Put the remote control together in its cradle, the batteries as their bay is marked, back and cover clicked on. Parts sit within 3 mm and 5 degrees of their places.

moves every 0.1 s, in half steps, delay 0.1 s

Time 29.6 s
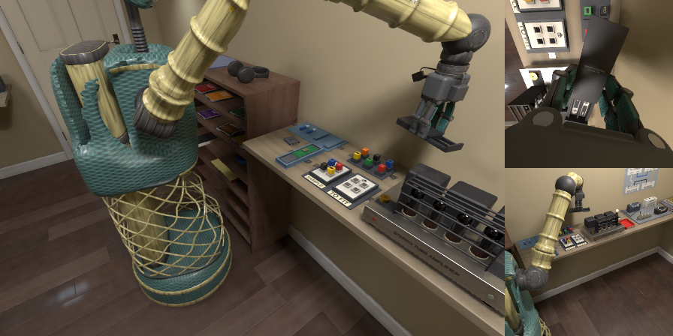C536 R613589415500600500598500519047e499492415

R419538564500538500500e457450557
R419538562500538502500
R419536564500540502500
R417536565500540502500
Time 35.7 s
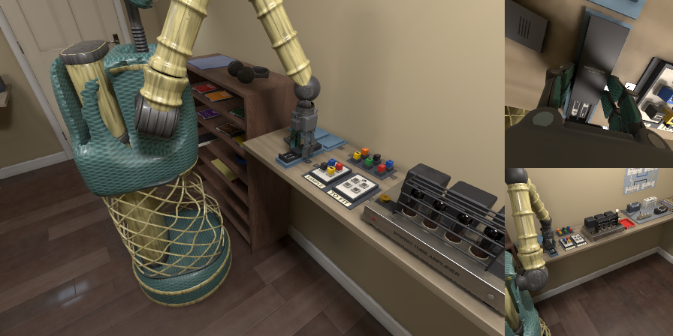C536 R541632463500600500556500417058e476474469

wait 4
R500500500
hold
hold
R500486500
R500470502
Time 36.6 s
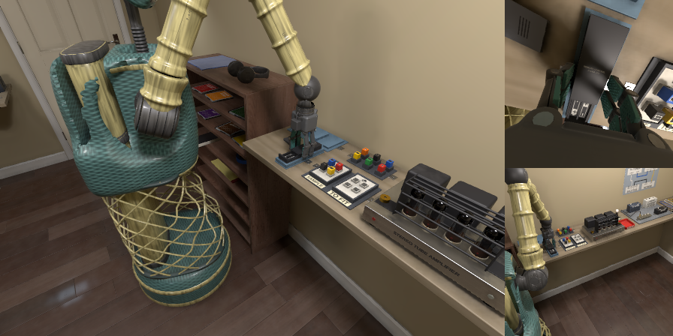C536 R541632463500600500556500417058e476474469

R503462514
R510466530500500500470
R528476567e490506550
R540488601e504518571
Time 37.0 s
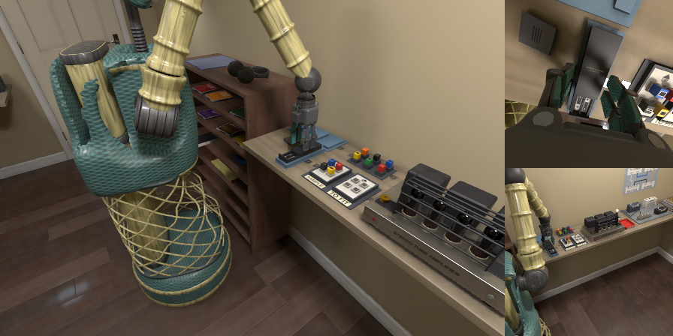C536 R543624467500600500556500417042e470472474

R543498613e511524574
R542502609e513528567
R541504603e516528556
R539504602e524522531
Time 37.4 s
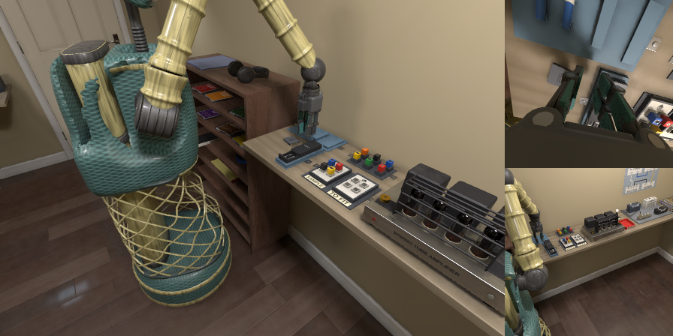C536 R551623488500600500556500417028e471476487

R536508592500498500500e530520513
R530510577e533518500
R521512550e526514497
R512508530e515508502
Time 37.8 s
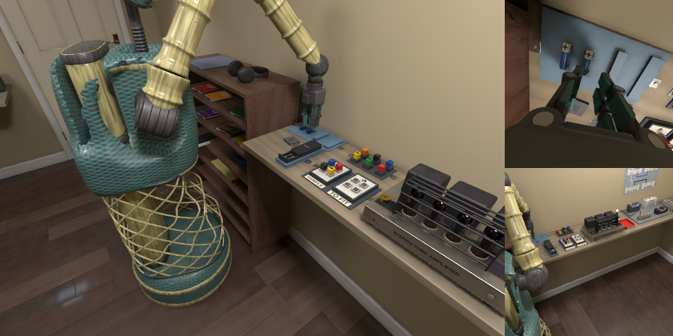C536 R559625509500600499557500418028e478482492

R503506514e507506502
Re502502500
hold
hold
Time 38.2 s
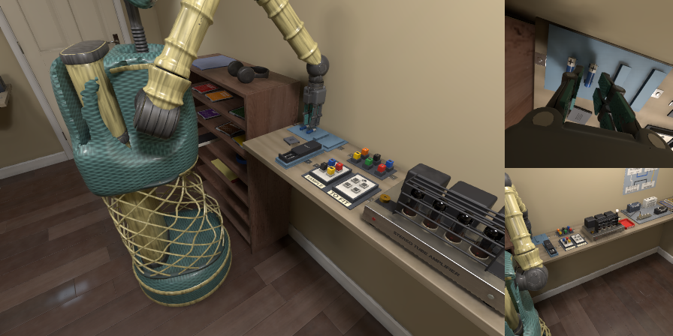C536 R560627512500600499557500418028e479483493

hold
hold
R504520499500500500487
R508538498
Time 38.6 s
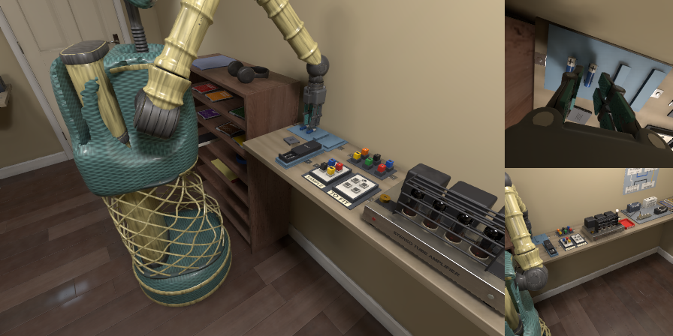C536 R560628511500600500557500418028e480483493

R508542498500502500500
R502530500
R498516500
hold
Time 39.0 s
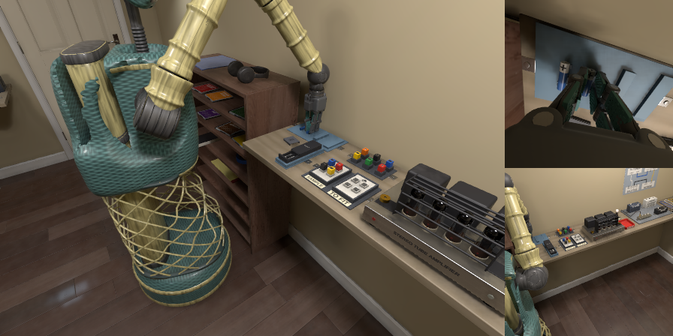C536 R561634511500600500556500417015e484486494

hold
R500500500500500500497
hold
hold
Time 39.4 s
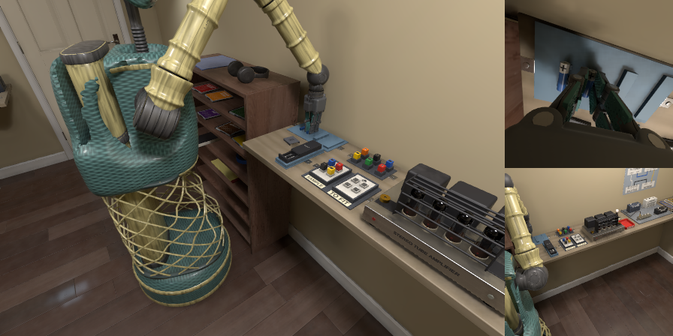C536 R561635511500600500556500417014e484486494

hold
R500486500
R500470498
R493456487
R485452473
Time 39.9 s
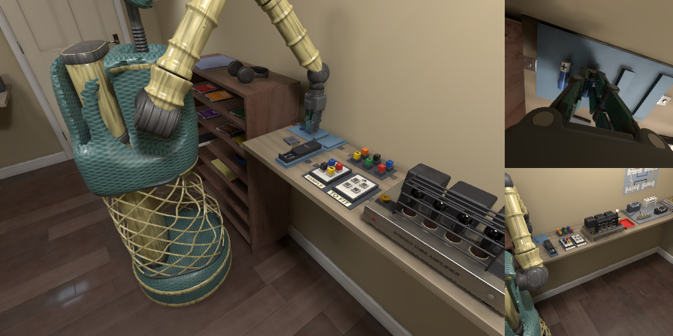C536 R561632511500600500556500417014e483485493

R473458443
R460468415e463460445
R452482401e466462439
R449490398e471468437
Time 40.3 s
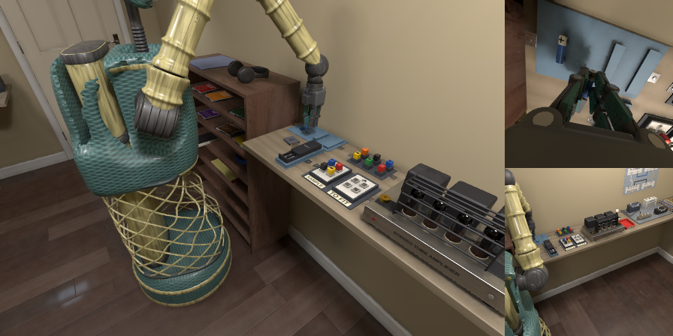C536 R556623500500600500556500417014e475477485

R449496399e474472439
R451496399e474474441
R451496397500498500500e474476439
R452496401e472480441
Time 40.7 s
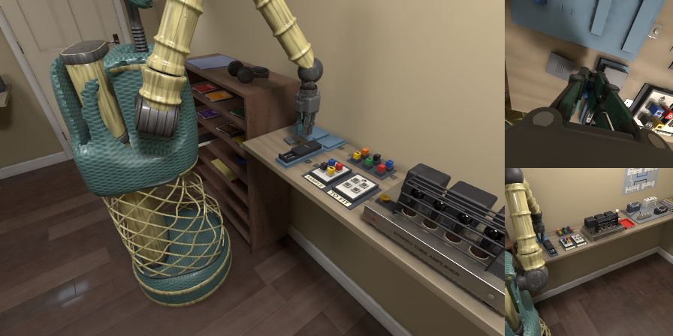C536 R544622475500600501556500417014e468470467

R457502414e481486449
R464510431
R478514454
R487514474
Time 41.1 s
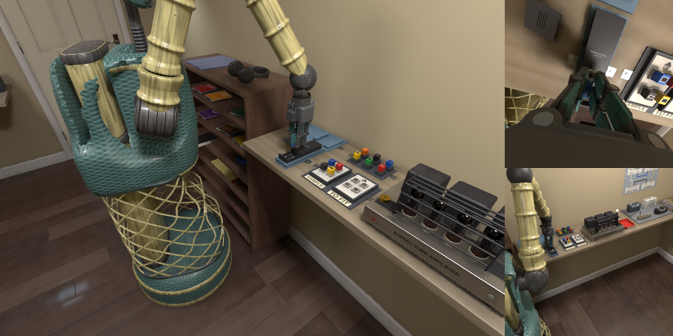C536 R535623458500600501557501418014e466467456

R495508489
hold
hold
R500500502
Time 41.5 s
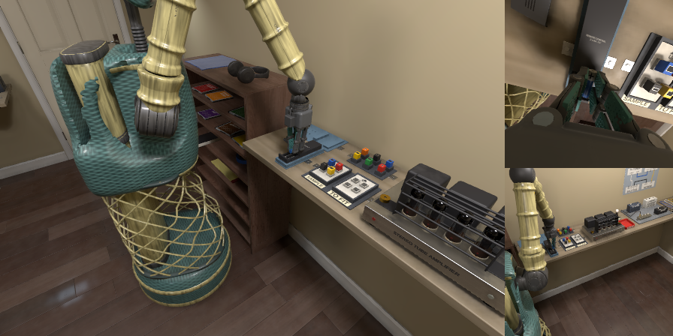C536 R535624456500600501557501418014e466468456

hold
hold
hold
R490500494
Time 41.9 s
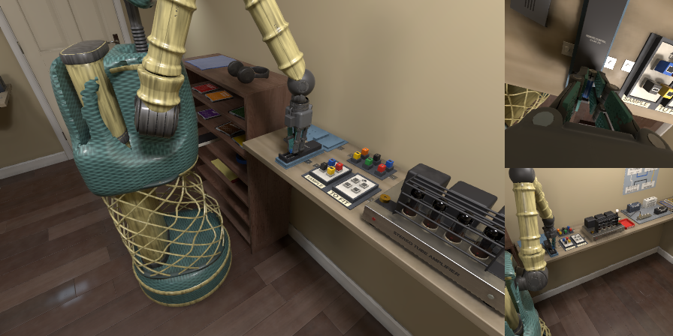C536 R535624456500600501557500418014e466468456

R480502487500502500500
R478504485
R483506490
R491512496498500500500
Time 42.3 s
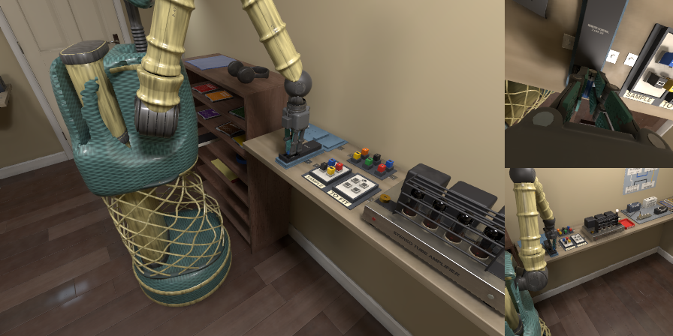C536 R532625454500600501556500417014e465467455

R498518499
R500520500
R500518500
hold
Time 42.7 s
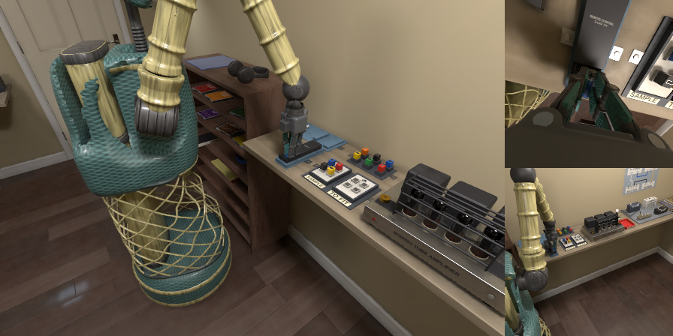C536 R530628453500600500556500417014e468468455

hold
R500502500500500500505
R500500500
hold
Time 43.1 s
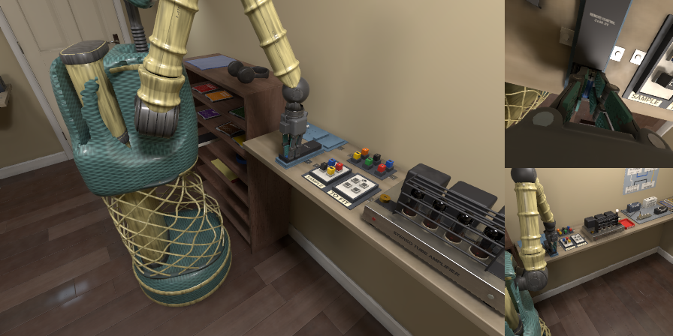C536 R530630453500600500556500417017e469469455

hold
hold
hold
R500486500
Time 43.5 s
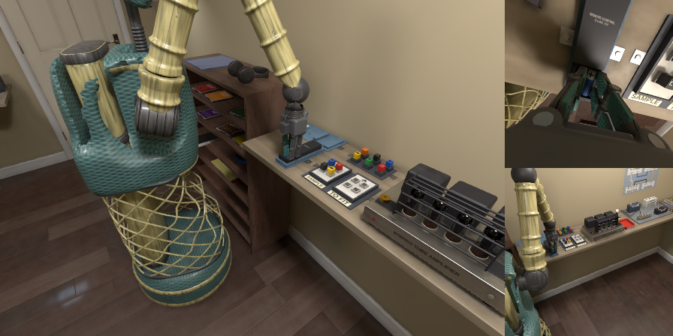C536 R530630453500600500556500417019e469469455

R500472502
R503462514
R510464530500500500509
R525476564
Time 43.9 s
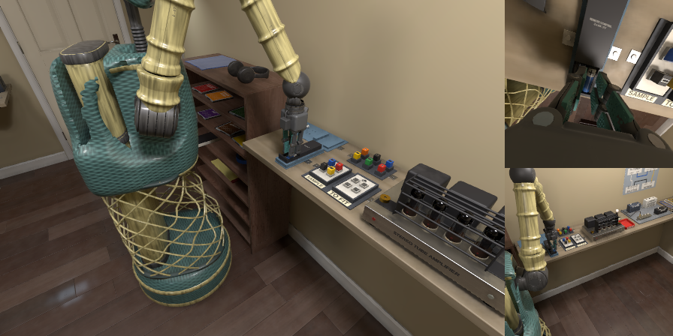C536 R531624455500600500556500417020e463466457

R536490592
R539500604
R537504604
R537506602e520520563
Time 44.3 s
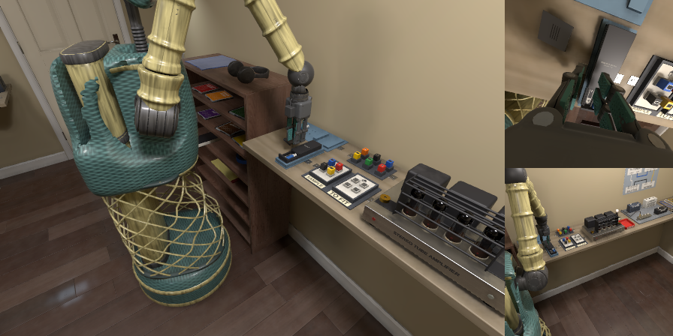C536 R537622471500600499556499417028e465468467

R538506600e520522561
R539506602e519524559
R539506602e519526557
R538506600e520526555
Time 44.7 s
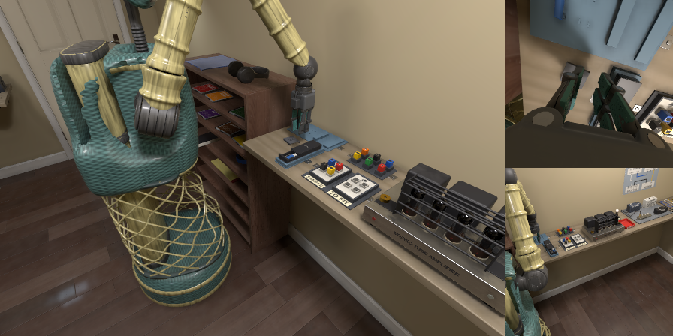C536 R546623495500600499556499417028e469475485

R535508596502498500500e526524539
R533510587e532522521
R527512572e529522517
R519510549e523516511
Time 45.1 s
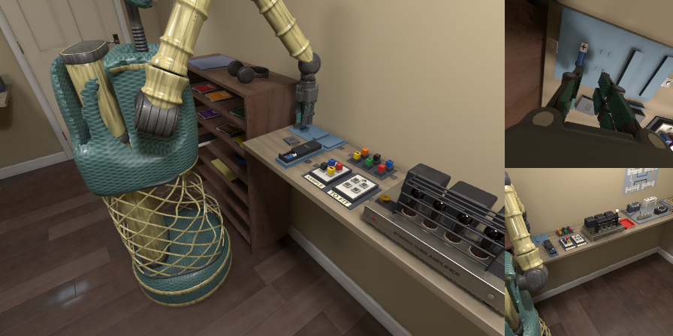C536 R552624513500600499557499418028e474479491

R509510529e518510499
R505506511
hold
hold
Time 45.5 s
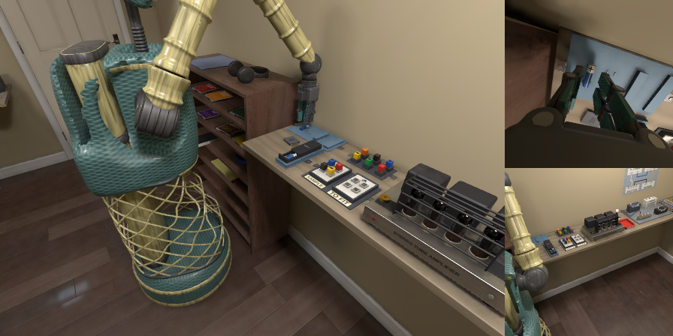C536 R555627520500600500557500418028e477481493

hold
hold
hold
R498520500500500500487
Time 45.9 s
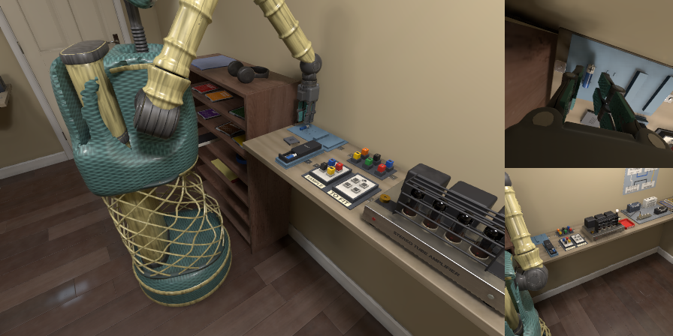C536 R555627520500600500557500418028e477481492

R496538501
R498542500
R500530500
R498516500
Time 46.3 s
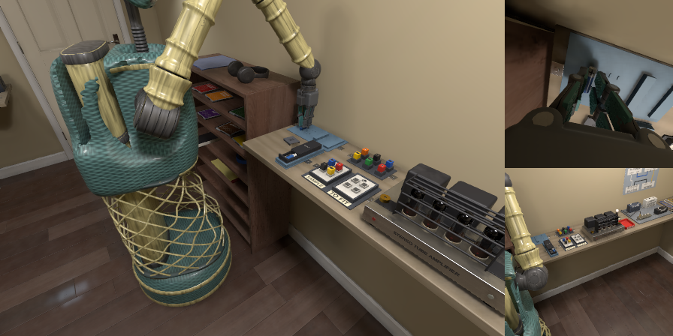C536 R555633520500600500557500418015e482485494

R498506500
hold
hold
R500500500500500500497
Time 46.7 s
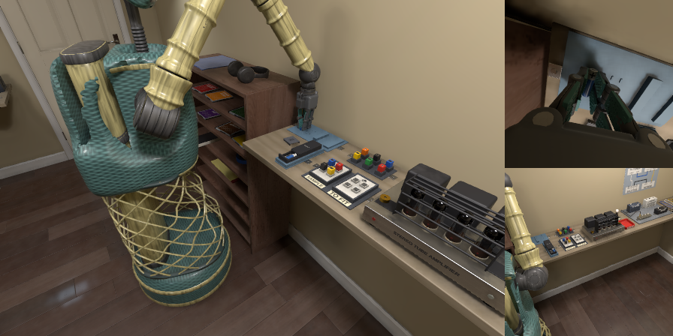C536 R555635520500600500557500418015e482485494

hold
hold
hold
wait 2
R500484500
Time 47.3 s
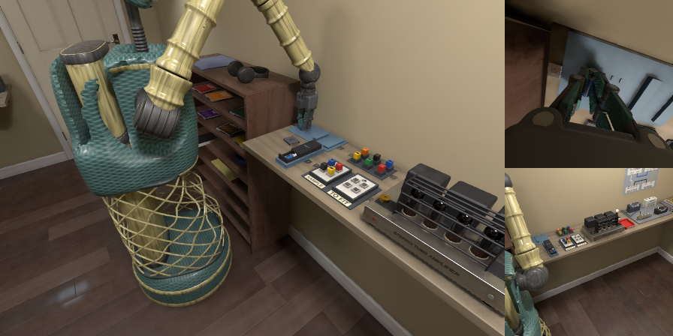C536 R555635520500600500557500418014e482485494

R498470500
R494458493500490500500
R491456482500476500500
R485460467500456500500
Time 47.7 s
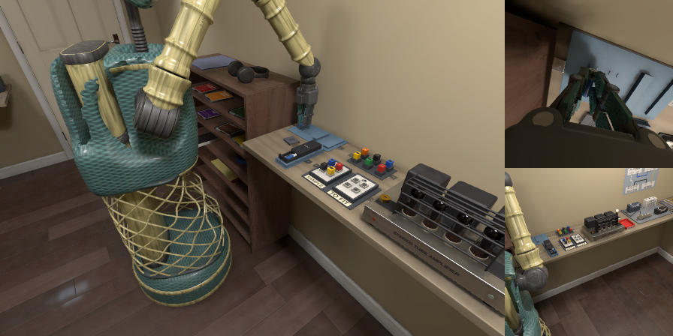C536 R554627518500600500563500423014e478481489

R480470456500440500500
R476482448500432500500
R474492447500426500500
R473498445500424500500
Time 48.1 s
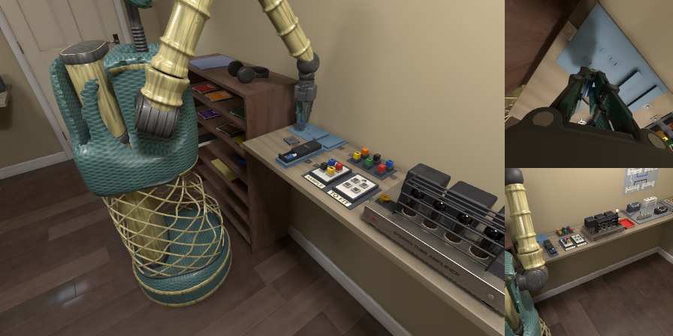C536 R550623509500600500589500455014e478476476

R473498443500424500500
R473498445498424500500
R473498445498424500500e503498408
R473498445498424500500e502502404
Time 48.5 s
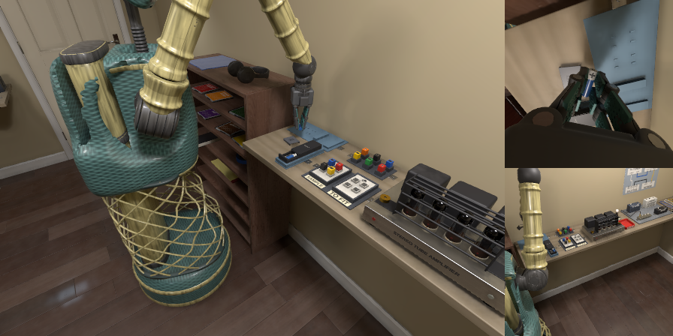C536 R544623497500600500599500511014e480474454

R473496445500424500500e501506399
R473498445500424500500
R472498445498424500500
R473498445498424500500
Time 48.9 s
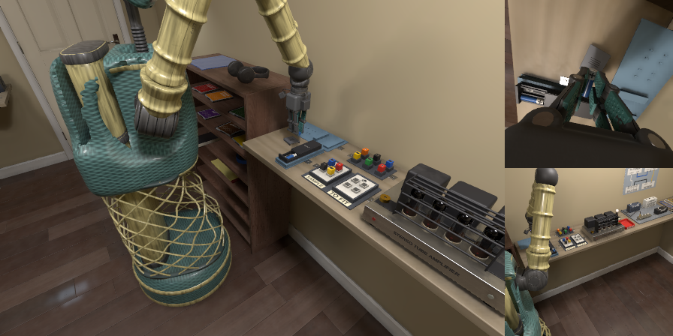C536 R539622485500600500578499563014e480475432

R473498445500424500500
R473498443500424500500
R473498445498424500500
R472498447498424500500
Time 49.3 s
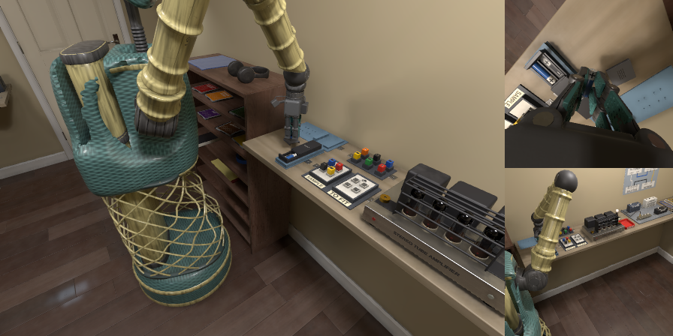C536 R533622473501600501531499595014e479480408

R472498447498424500500
R473498445500424500500
R474500447500428500500
R478504454498438500500
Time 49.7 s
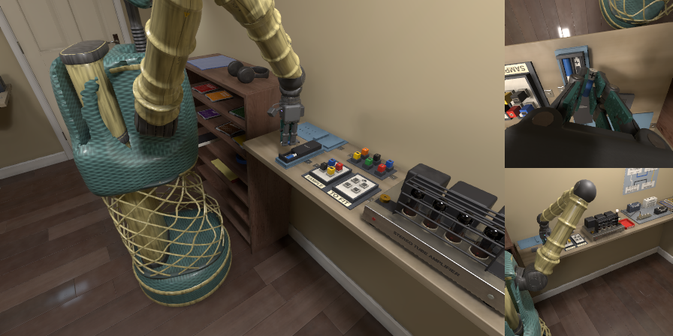C536 R527621461501600501475499597014e475490384

R480512464498450500500
R488514478498466500500e499536455
R493514489498482500500e508534467
R497510497e508520483
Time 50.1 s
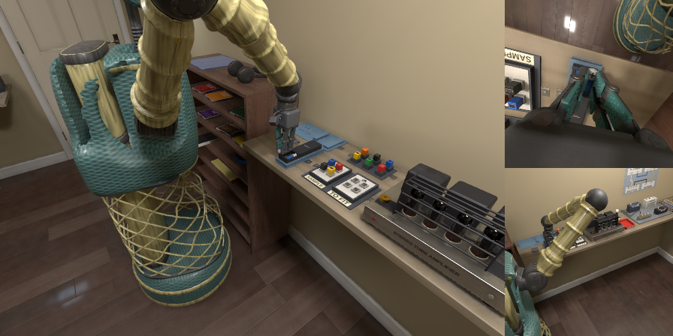C536 R524624454501600500444500583014e472501367

R500504500500498500500e503506497
hold
hold
hold
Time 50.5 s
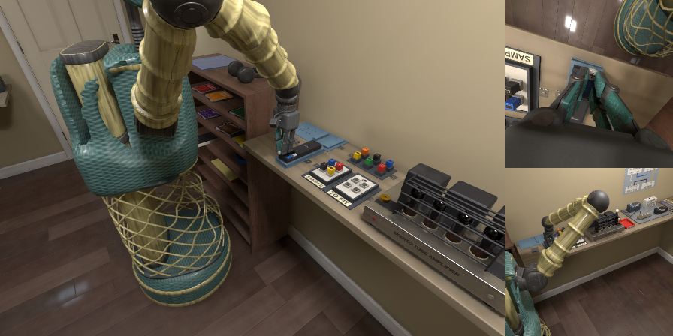C536 R524625454501600500444500583014e473502367

hold
hold
R508498506e510508499
R518500512e522518496
R520504513500500502500e528524495
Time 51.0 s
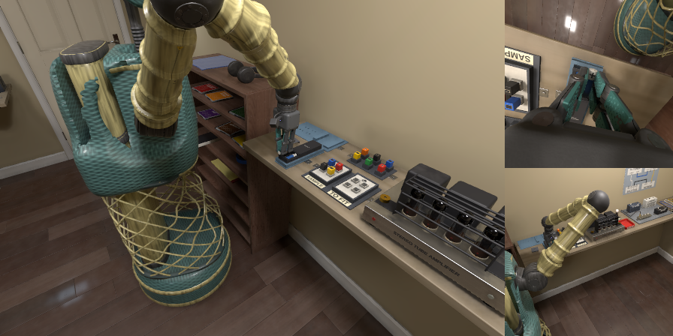C536 R525624455501600500444500583014e475503367

R515506511e523522494
R508506506e515514496
R500510502e510508499
R500514500
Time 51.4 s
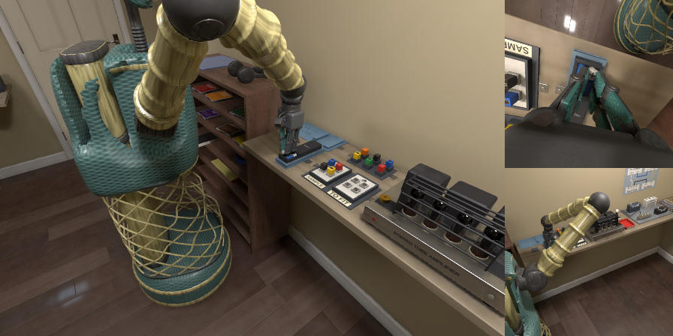C536 R528626457500600500444500583014e478506366

R500516500
R500510500
R498504500
hold
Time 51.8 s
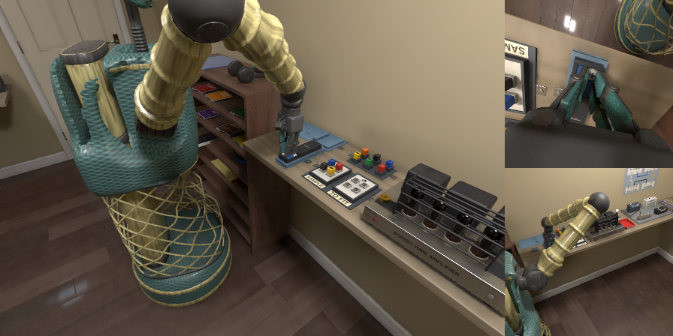C536 R528628456500600500444500583014e480507366

hold
R500500500500500500505
hold
hold
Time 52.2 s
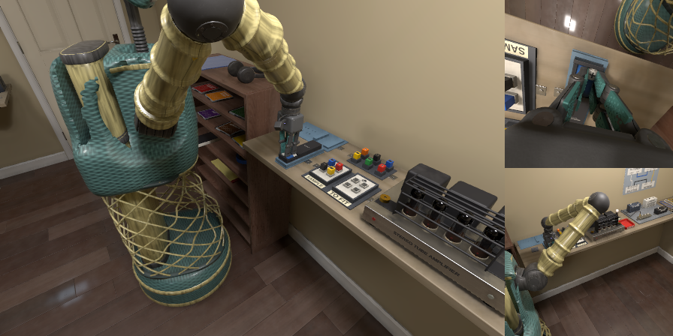C536 R528628456500600500444500583018e480507366

hold
hold
hold
R500488502
R501474504500502500500e491514480
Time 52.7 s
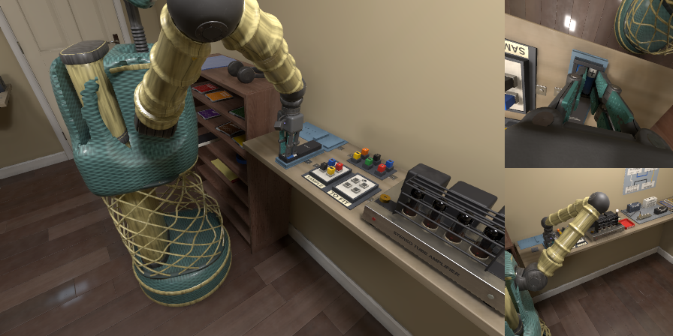C536 R528627456500600500444500583019e479507366

R501464512500514500500e496520478
R503466520500528500540e500500502
R509476535500548500540e509464543
R513490550498564500540e521446573
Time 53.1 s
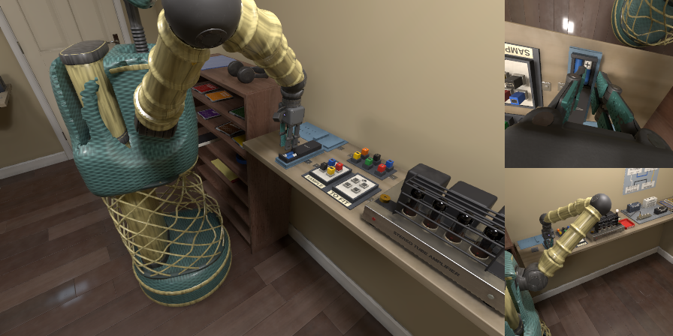C536 R529621461500600501462500593037e479506367

R514500556498572500525e527442590
R514506556500574500500e524444595
R514506556502576500500
R513506559502578500500
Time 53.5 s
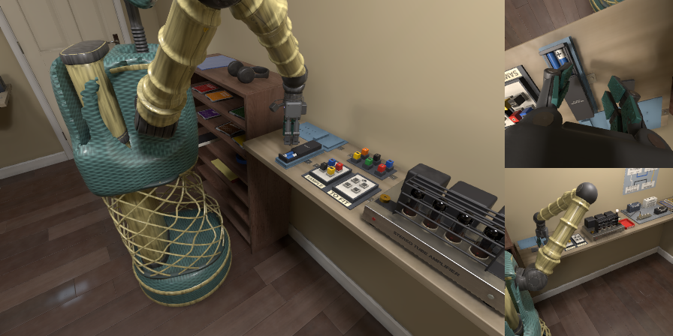C536 R532622472500600500516500599062e484493388

R513506559500578500500
R514506556500576500500
R514506556502576500500
R513508552502574500500
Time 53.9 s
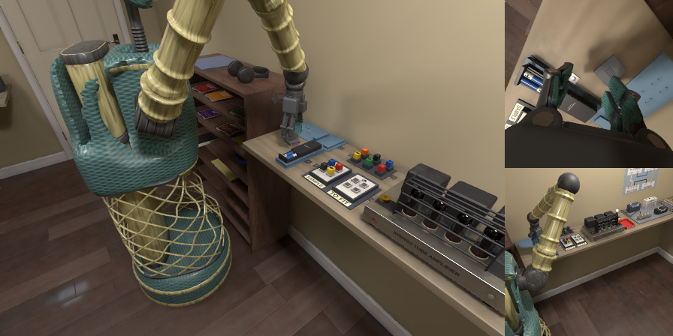C536 R534623483500600500562501579062e486486406

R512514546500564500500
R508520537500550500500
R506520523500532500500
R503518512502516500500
